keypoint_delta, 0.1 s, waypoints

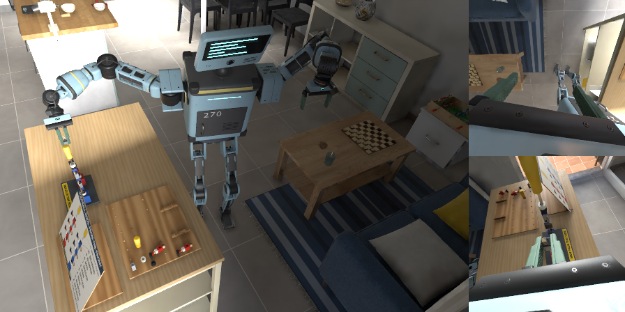R -691 1097 1121, 35 68 -64, -88 0 -48, 15. L 433 890 1236, 0 100 0, -97 0 -25, 110. Base. Camera 1403, 5 71 70, 100 -8 0

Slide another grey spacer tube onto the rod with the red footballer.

R501579500485501492512501507 L500500500499499499499499499 B500500500
